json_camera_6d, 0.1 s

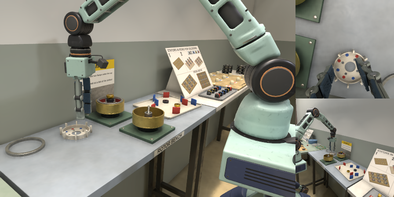R -217 40 765, -3 96 29, -12 29 -95, 50. Base. Camera 358, 4 -96 -29
{"arm": {"position": [-0.217, 0.040, 0.765], "rotation": [0.992, 0.061, -0.106, -0.120, 0.288, -0.950], "gripper": 0.050}, "base": [0.000, 0.000, 0.000]}

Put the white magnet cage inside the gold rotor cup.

{"arm": {"position": [-0.243, 0.060, 0.765], "rotation": [0.992, 0.075, -0.106, -0.123, 0.284, -0.951], "gripper": 0.050}, "base": [0.000, 0.000, 0.000]}
